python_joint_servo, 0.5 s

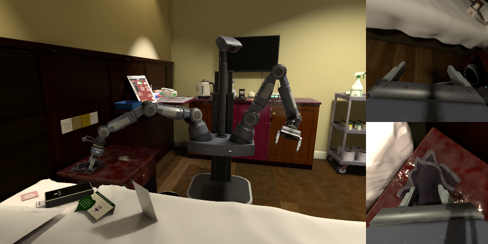R joints 45 61 -20 37 7 42 -2, 496 -760 14, 26 -33 -91, -79 -61 0, 58. L joints 83 6 -1 132 58 58 45, 247 400 132, 72 -29 -63, -16 -95 26, 110. Torso joints 269. Base. Camera 1637 85 559, -95 -22 -21, -22 98 -1
right.servo_j([0.787, 1.073, -0.349, 0.645, 0.123, 0.734, -0.044])
right.gripper.move(0.058)
left.servo_j([1.440, 0.108, -0.024, 2.304, 1.015, 1.013, 0.783])
left.gripper.move(0.110)
torso.move(0.269)
base.move(0.000, 0.000, 0.000)

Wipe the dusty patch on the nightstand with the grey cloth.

right.servo_j([0.785, 1.070, -0.350, 0.661, 0.122, 0.724, -0.044])
right.gripper.move(0.036)
left.servo_j([1.440, 0.107, -0.024, 2.304, 1.015, 1.013, 0.784])
base.move(0.000, 0.000, 0.001)
